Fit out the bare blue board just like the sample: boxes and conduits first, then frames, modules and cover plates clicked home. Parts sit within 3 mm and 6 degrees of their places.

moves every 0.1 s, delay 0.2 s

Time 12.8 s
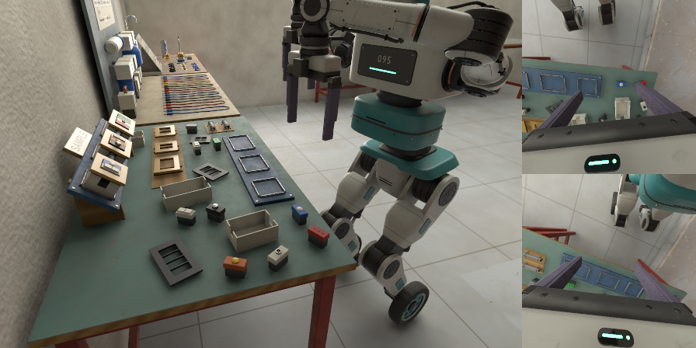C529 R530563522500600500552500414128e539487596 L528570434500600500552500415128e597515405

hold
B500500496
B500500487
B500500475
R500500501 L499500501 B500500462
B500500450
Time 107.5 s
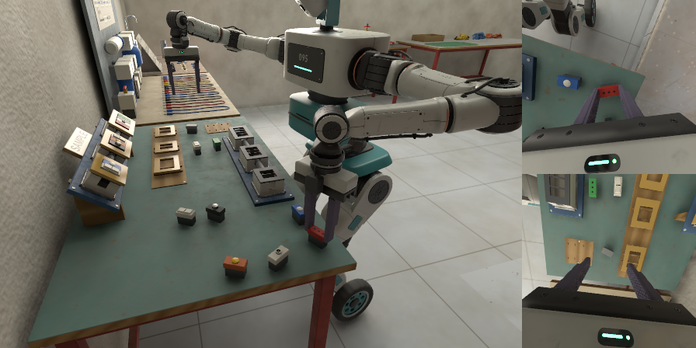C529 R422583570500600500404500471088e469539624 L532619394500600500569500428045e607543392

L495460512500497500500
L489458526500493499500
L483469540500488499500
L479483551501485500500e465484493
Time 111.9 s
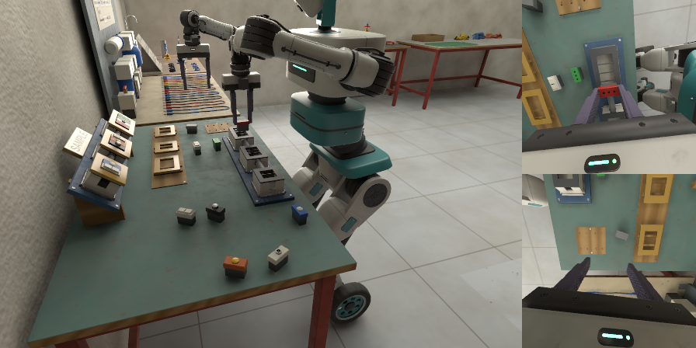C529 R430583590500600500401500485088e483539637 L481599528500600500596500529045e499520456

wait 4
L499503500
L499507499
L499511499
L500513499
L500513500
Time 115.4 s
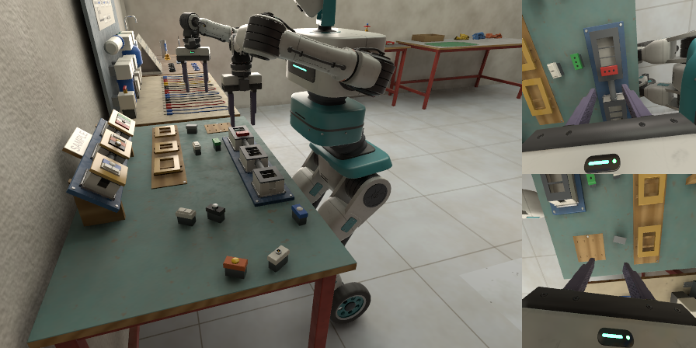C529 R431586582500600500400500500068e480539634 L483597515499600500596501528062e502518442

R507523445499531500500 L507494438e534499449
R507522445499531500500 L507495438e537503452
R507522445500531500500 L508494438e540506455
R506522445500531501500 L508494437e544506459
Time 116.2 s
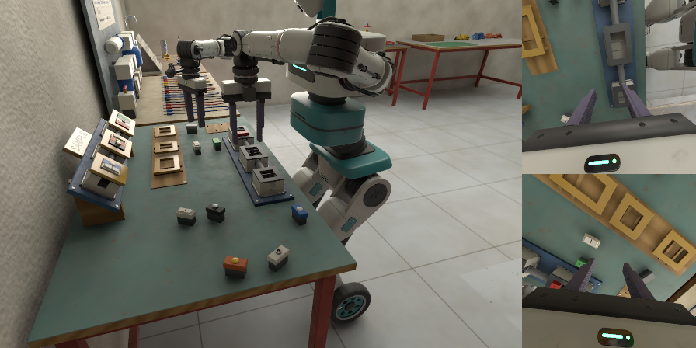C529 R436605535500600501438499578068e461544605 L489590461499600501596500528062e535521400

R502507480499511501500 L507494438
R502505489500506501500 L506494438
R500502495500503500500 L506493438e533507492
L507493439
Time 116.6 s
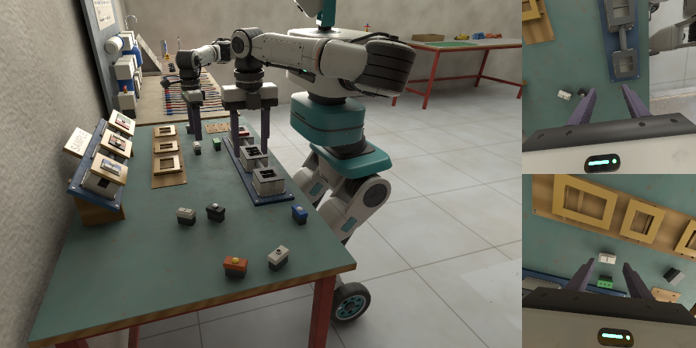C529 R438611522500600500460500592068e458546594 L493588434499600501596500528062e554527390

R500500500 L506494443
L505495447
L504495456
L503496466
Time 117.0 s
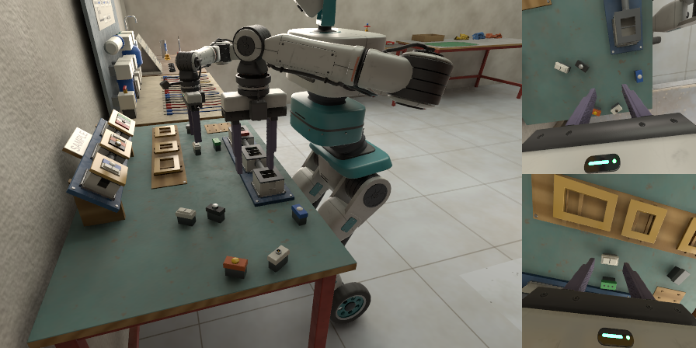C529 R438611520500600500462500593068e457546593 L496585408499600501596500528062e568531387

L502498478
L501499487
L500499494
hold
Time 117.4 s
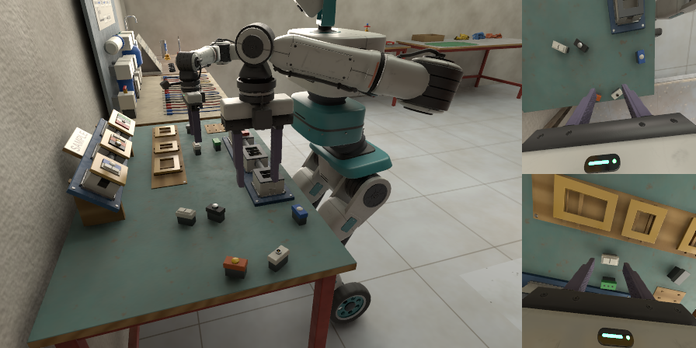C529 R438611520500600500462500593068e457546593 L498583392500600501596500528062e571532387

hold
L500500500
hold
R500503500
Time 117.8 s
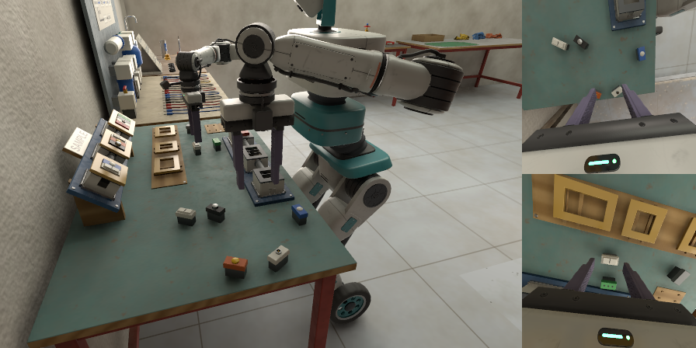C529 R438611520500600500462500593068e457546593 L498583391500600500596500528062e571532387

R499508501
R498513501
R498517501
R499516500
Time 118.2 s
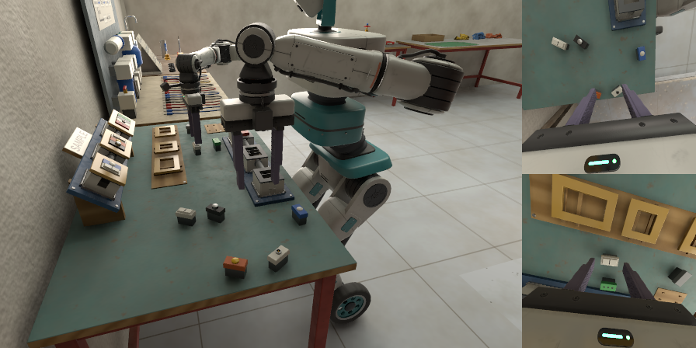C529 R438613520500600500462500593068e458547593 L498583391500600500596500528062e571532387

R500511500
R500506500
hold
hold
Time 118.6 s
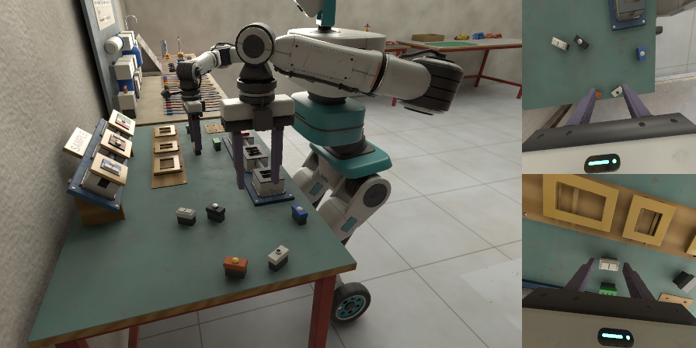C529 R438619520500600500462500593068e458550593 L498583391500600500596500528062e571532387

hold
R500500500500500500460
R500500500500500500460
R500500500500500500460
hold
R500500500500500500460
R500500500500500500490
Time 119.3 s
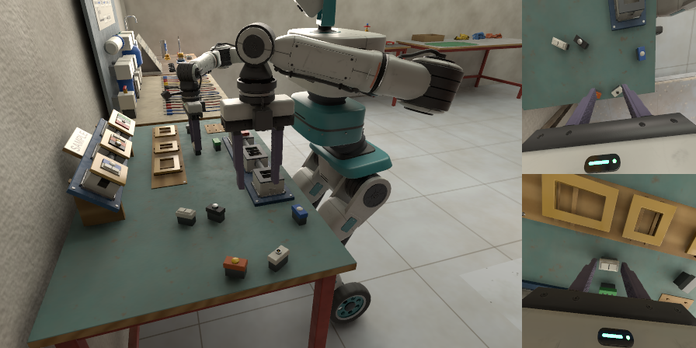C529 R438620520500600500462500593047e458550593 L498583391500600500596500528062e571532387

R500495500500499500490
R500488499500499500490
R507479493500494500500
R518471483500483500500
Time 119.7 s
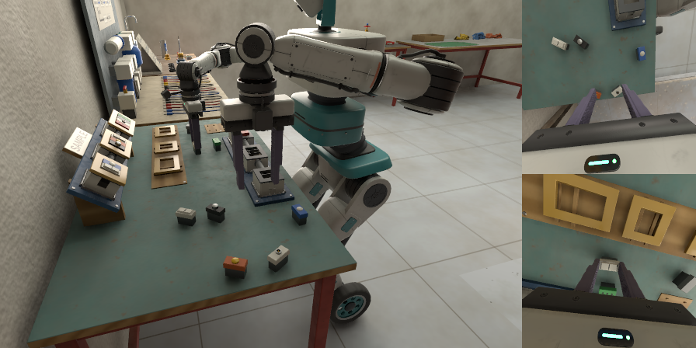C529 R438618520500600500462500592045e458550593 L498583391500600500596500528062e571532387

R529471474500473500500
R536479467500466500500
R540486467500463499500
R543488471500463499500
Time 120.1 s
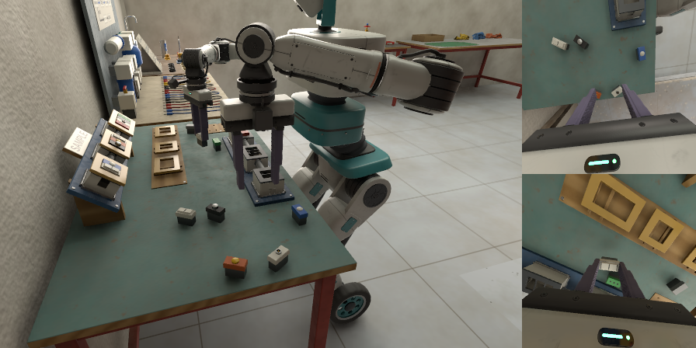C529 R447607512500600500436500577045e457545588 L498583391500600500596500528062e571532387

R546488477500463500500
R548488483500463500500
R548489489500464499500
R546490494500467499500
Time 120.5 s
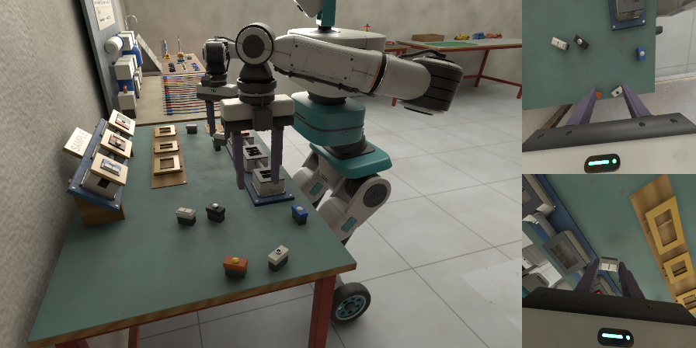C529 R466601500499600500405499530045e456542575 L498583391500600500596500528062e571532387

R541493496500472499500
R534498497500477499500
R523502498500484499500
R512506499500491499500
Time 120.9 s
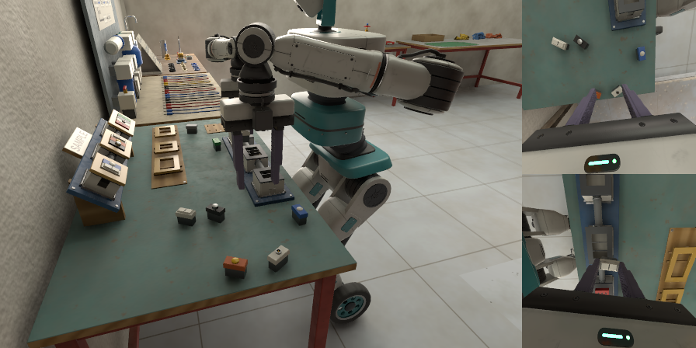C529 R485598498499600500401499483045e457540567 L498583391500600500596500528062e571532387

R505506500
R502503500500499500500
hold
hold
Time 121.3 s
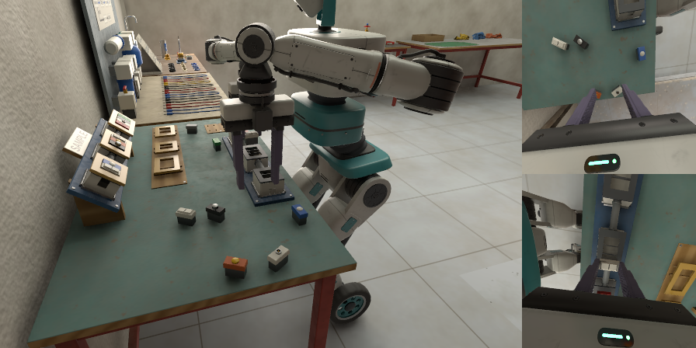C529 R490600498500600500404500471045e457542564 L498583391500600500596500528062e571532387

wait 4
R500503500
R499506500
R499510500
R500513500499501500500
